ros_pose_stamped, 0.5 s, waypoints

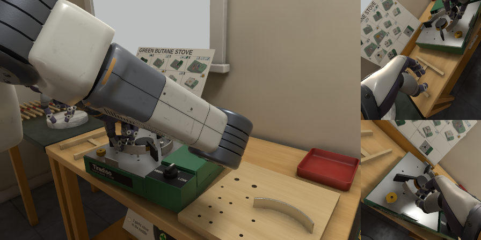R 391 -93 884, 4 -2 -100, 98 -18 4, 0, tips 15 38 124, 24 53 125, 6 54 125, -10 43 56, -22 42 51. L 430 185 918, -1 0 -100, -71 70 0, 24, tips 15 -28 124, 24 -67 125, 6 -67 125, -10 -40 66, -22 -39 60. Base. Camera -119 -509 1186, 85 40 -34, 41 -91 -3
right_pose: {position: {x: 0.3913, y: -0.0925, z: 0.8839}, orientation: {x: 0.769, y: 0.639, z: 0.010, w: 0.019}}
right_gripper: {position: 0.0003}
right_thumb: {thumb_x: 0.0148, thumb_y: 0.0378, thumb_z: 0.1237}
right_index: {index_x: 0.0243, index_y: 0.0525, index_z: 0.1253}
right_middle: {middle_x: 0.0058, middle_y: 0.0537, middle_z: 0.1253}
right_ring: {ring_x: -0.0098, ring_y: 0.0428, ring_z: 0.0559}
right_little: {little_x: -0.0220, little_y: 0.0417, little_z: 0.0506}
left_pose: {position: {x: 0.4296, y: 0.1848, z: 0.9178}, orientation: {x: 0.385, y: -0.923, z: 0.000, w: 0.004}}
left_gripper: {position: 0.0241}
left_thumb: {thumb_x: 0.0154, thumb_y: -0.0276, thumb_z: 0.1241}
left_index: {index_x: 0.0241, index_y: -0.0665, index_z: 0.1250}
left_middle: {middle_x: 0.0064, middle_y: -0.0668, middle_z: 0.1252}
left_ring: {ring_x: -0.0101, ring_y: -0.0404, ring_z: 0.0662}
left_little: {little_x: -0.0217, little_y: -0.0392, little_z: 0.0598}
base: {forward: 0.0000, left: 0.0000, turn_left: 0.000}

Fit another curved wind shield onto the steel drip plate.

right_pose: {position: {x: 0.3899, y: -0.0942, z: 0.8739}, orientation: {x: 0.777, y: 0.629, z: 0.012, w: 0.032}}
right_gripper: {position: 0.0000}
right_thumb: {thumb_x: 0.0171, thumb_y: 0.0517, thumb_z: 0.1189}
right_index: {index_x: 0.0220, index_y: 0.0443, index_z: 0.1219}
right_middle: {middle_x: 0.0058, middle_y: 0.0468, middle_z: 0.1209}
right_ring: {ring_x: -0.0099, ring_y: 0.0430, ring_z: 0.0558}
right_little: {little_x: -0.0213, little_y: 0.0409, little_z: 0.0513}
left_pose: {position: {x: 0.4297, y: 0.1851, z: 0.9177}, orientation: {x: 0.385, y: -0.923, z: 0.000, w: 0.004}}
left_thumb: {thumb_x: 0.0159, thumb_y: -0.0274, thumb_z: 0.1238}
left_index: {index_x: 0.0241, index_y: -0.0666, index_z: 0.1250}
left_middle: {middle_x: 0.0064, middle_y: -0.0661, middle_z: 0.1256}
left_little: {little_x: -0.0215, little_y: -0.0392, little_z: 0.0599}
base: {forward: 0.0000, left: 0.0001, turn_left: 0.000}
